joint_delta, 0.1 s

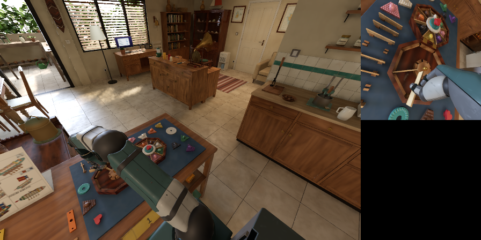R joints -15 54 67 70 132, 644 168 949, 11 49 -86, -47 -74 -49, 0, tips 38 50 118, 20 47 120, 5 40 64. Torso joints 685. Base. Camera 2 113 1650, 57 -55 -61, -70 -72 0

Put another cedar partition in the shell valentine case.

R489502507516591500t497502500i500499499m500500500 B500500500
